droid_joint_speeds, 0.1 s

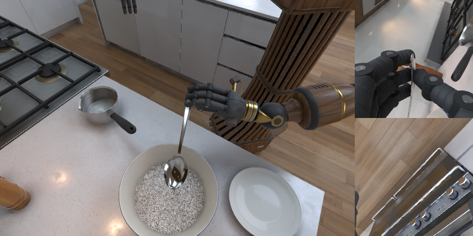R joints 53 0 61 0 -114 -90, 699 -236 194, 0 0 -100, 0 100 0, 126, tips 0 -75 145, 23 74 147, 0 74 147, -23 74 147. L joints -20 50 97 19 28 47, 564 431 207, 93 -32 16, 4 -35 -94, 0, tips 0 7 143, 23 -8 147, 0 -6 146, -23 -6 146. Torso joints 916. Camera 686 786 598, -14 -60 -79, -98 20 2

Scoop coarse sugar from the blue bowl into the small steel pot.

[0.01, 0.01, -0.03, 0.01, 0.01, 0.00, 0.00, 0.000, 0.000, 0.000, 0.000, 0.000, 0.000, 0.000, 0.000, 0.000, 0.000, 0.000, 0.000, 0.01, -0.01, 0.01, -0.02, -0.04, 0.06, 1.00, 0.000, 0.000, 0.000, 0.000, 0.000, 0.000, 0.000, 0.000, 0.000, 0.000, 0.000, 0.000, 0.000]
